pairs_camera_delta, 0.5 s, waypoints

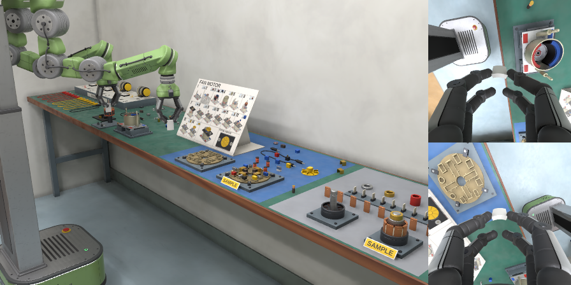R -184 -98 1855, 2 95 30, -96 9 -25, 23, tips 19 -20 147, 18 20 147, -18 11 144, -18 -12 144. L -500 -184 2150, 2 95 30, 88 -16 45, 24, tips 19 19 147, 18 -20 147, -18 -14 145, -18 13 145. Base. Camera 641, -2 -95 -30

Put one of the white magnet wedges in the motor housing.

R: position x=+1 y=+1 z=-1 rotation rx=+0.0 ry=+0.0 rz=+0.1 grip=-14 thumb thumb_x=+0 thumb_y=+6 thumb_z=-2 index index_x=+0 index_y=-11 index_z=-3 middle middle_x=+0 middle_y=+0 middle_z=+0 ring ring_x=+0 ring_y=+0 ring_z=+0 | L: position x=+68 y=-32 z=+86 rotation rx=-0.1 ry=-10.9 rz=-3.5 grip=-15 thumb thumb_x=+0 thumb_y=-6 thumb_z=-2 index index_x=+0 index_y=+7 index_z=-2 middle middle_x=+0 middle_y=+0 middle_z=+0 ring ring_x=+0 ring_y=+0 ring_z=+0 | base forward=+0 left=+0 turn_left=+0.0
